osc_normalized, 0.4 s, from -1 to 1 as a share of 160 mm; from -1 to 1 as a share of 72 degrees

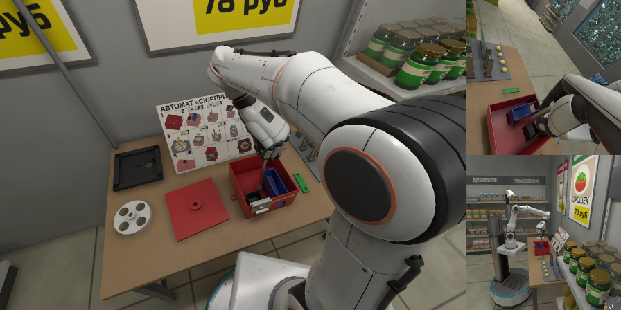R 447 147 230, -1 2 -100, -34 -94 -1, 5, tips 22 48 177, 23 87 179, 9 62 96, -14 58 85, -30 57 77. Base. Camera 17 173 722, 63 12 -77, 19 -98 0

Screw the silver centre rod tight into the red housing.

[0.002, -0.014, 0.005, -0.005, -0.003, 0.668, 1.00, -0.007, 0.030, 0.000, 0.000, -0.047, 0.000, 0.000, 0.001, 0.061, 0.001, -0.008, 0.062, -0.004, -0.012, 0.048, 0.000, 0.000, 0.000]
